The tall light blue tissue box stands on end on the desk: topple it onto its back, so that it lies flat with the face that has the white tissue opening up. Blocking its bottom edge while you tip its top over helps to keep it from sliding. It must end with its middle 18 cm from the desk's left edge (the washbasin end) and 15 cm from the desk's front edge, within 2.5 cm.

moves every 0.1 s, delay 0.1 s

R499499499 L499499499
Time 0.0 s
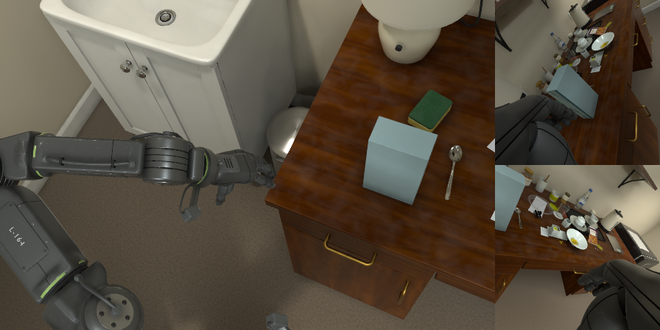C562 R512712277500600500595500531080t513490603i518589604m503590605r489590602l476588586e503637201 L471714349500600500405500469081t513510603i518411604m503410605r489410602l476412586e373666344

L506500502497500498500
L517502506493500496500
L528503511489501493500
R500500499 L536504514486501491500
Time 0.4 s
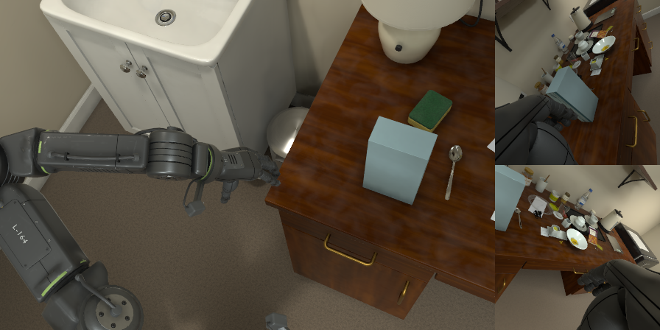C562 R512712277500600500595500531080t513490603i518589604m503590605r489590602l476588586e503637201 L474715350503600495405501469081t513510603i518411604m503410605r489410602l476412586e375668346

L539504515485499489500
L539504515485497489500
L541503516487493490500
L545503516491490493500
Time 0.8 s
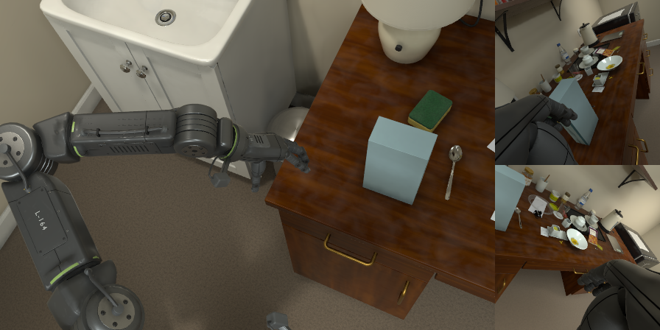C562 R512712278500600500595500531080t513490603i518589604m503590605r489590602l476588586e503637201 L488716356516596477406508467081t513510603i518411604m503410605r489410602l476412586e383676354

L550502517496487496500
L554503518499486498500
L556503519500484498500
L556502519501483499500
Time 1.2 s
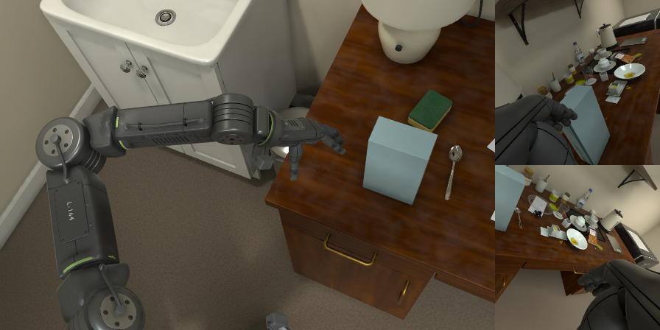C562 R512712277500600500595500531080t513490603i518589604m503590605r489590602l476588586e503637201 L506718364524594474412509453081t513510603i518411604m503410605r489410602l476412586e398688362

L556501518501482499500e566542501
L556502517501481499500e566532495
L554502516501480499500
L550503515502479499500
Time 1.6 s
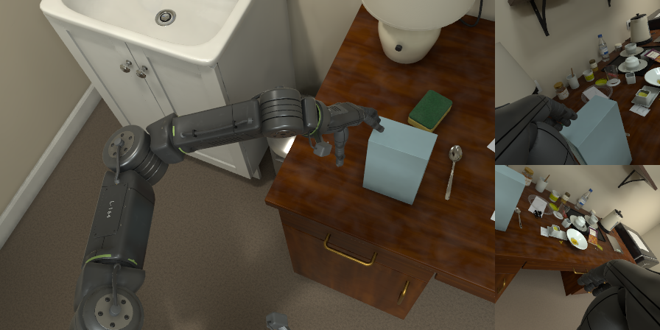C562 R512712277500600500595500531080t513490603i518589604m503590605r489590602l476588586e503637201 L526719372529593479424509435081t513510603i518411604m503410605r489410602l476412586e421705365

L543504513502479499500
L535505511502480499500
L527507508501483499500e531498490
L519510506501486499500
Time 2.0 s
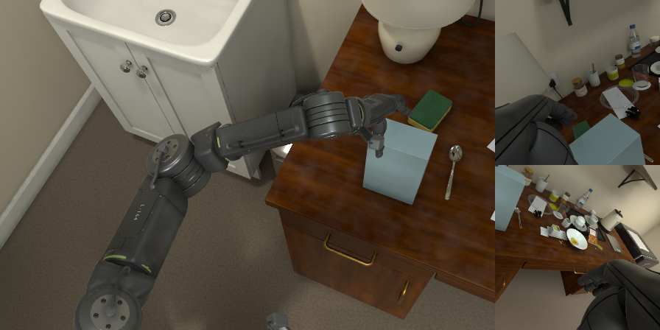C562 R512712277500600500595500531080t513490603i518589604m503590605r489590602l476588586e503637201 L541721378533594487442510419081t513510603i518411604m503410605r489410602l476412586e440710361

L512509504501491499500
hold
hold
hold
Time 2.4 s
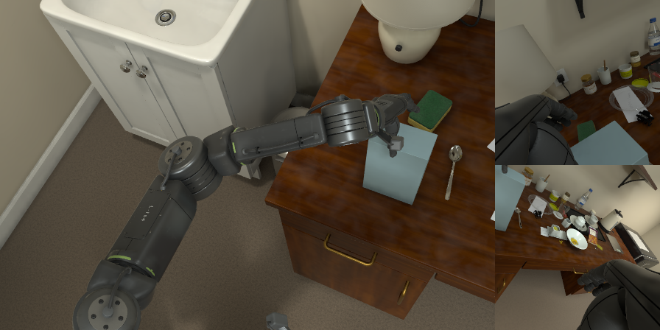C562 R512712277500600500595500531080t513490603i518589604m503590605r489590602l476588586e503637201 L545724380535593491451510414081t513510603i518411604m503410605r489410602l476412586e446709359

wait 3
L499498498
hold
hold
L499498498
hold
hold
L499511498t500497501i500503501m500503500r500503500l500502501
L499522499t500496501i500505501m500505500r500505500l500503502
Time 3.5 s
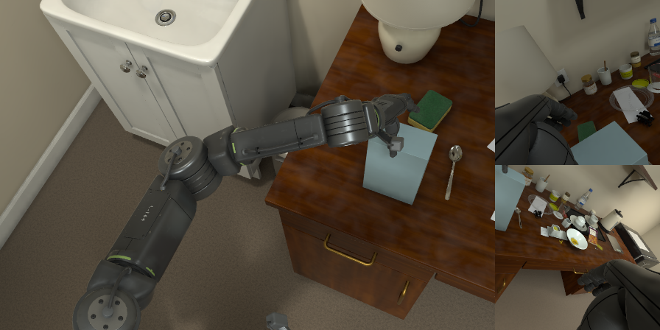C562 R512712277500600500595500531080t513490603i518589604m503590605r489590602l476588586e503637201 L545724380535593492451511414081t513510603i518411604m503410605r489410602l476412586e446709359

L499527499t500495501m500505500r500505500
L499524499t500495500i500505500m500505500r500505500
L499516498t500494500i500505500m500505500r500505500l500503502
L499509498t500495500i500505500m500505500r500505500l500504502
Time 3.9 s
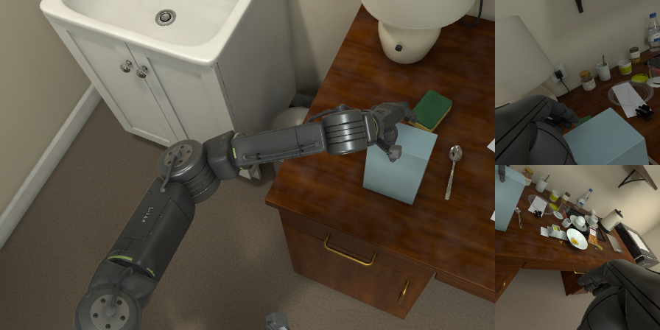C562 R512712277500600500595500531080t513490603i518589604m503590605r489590602l476588586e503637201 L545732380535593492451511414076t513505604i518417605m503416605r490416602l476415587e444712359

L499504498t500494500i500505500m500505500r500505500
Lt500494500i500505500m500505500r500505500l501503501
L499500499t500495500i500505500m500505500r500505500l500499499
Lt500494500i500505500m500505500r500505500l500498499
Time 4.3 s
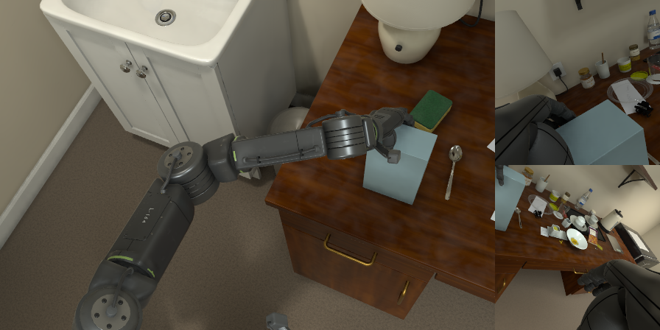C562 R512712277500600500595500531080t513490603i518589604m503590605r489590602l476588586e503637201 L545735379535593492451511414063t513498604i518423605m503422605r490422602l476419589e444713359

Lt500495500i500501500m500505500r500505500
Lt499500500m500505500r500505500
Lt500498500i500502500m500501500r500505500l500497499
L499498499501500501500t500492500i500505500r500501500l500498499
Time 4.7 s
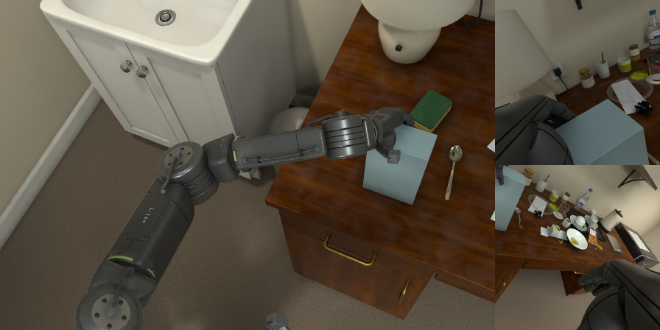C562 R512712277500600500595500531080t513490603i518589604m503590605r489590602l476588586e503637201 L545735380535593492451511414058t513497604i518425605m503427605r490428602l476417588e444714359

L498497498505500502500t500486500i500506500m500501500
L496495498510500502500t500485500m500502500r500501500l500501501
L492495497514500500500i500507500m500504499
L488496498517501497500
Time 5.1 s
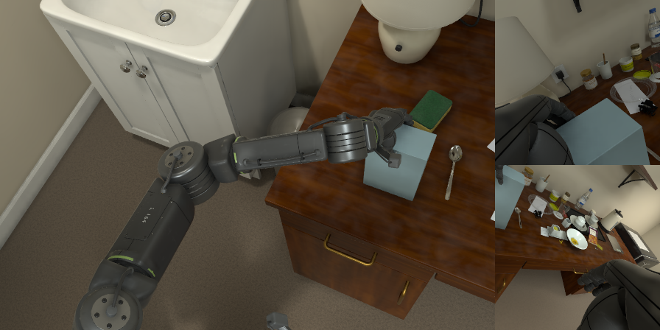C562 R512712278500600500595500531080t513490603i518589604m503590605r489590602l476588586e503637201 L545735380533595498450516415055t513494605i518426605m503426605r490427602l477416588e444713359

L484499498518502493500i500508500
L481501498518502491500t500487499m500503500l500499499
L478504499518502490500
L477507499518502490500
